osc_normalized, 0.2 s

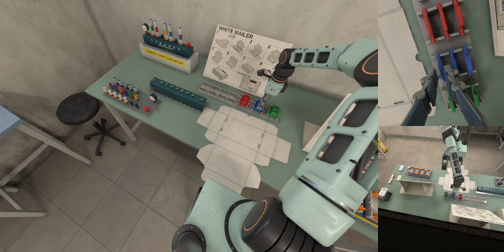R 618 70 67, -1 0 -100, 100 -1 -1, 16. Base. Camera -21 168 702, 45 25 -86, 48 -88 0

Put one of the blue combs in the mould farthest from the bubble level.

[0.002, 0.001, -0.066, 0.000, 0.000, 0.000, 0.77, 0.000, 0.000, 0.000]
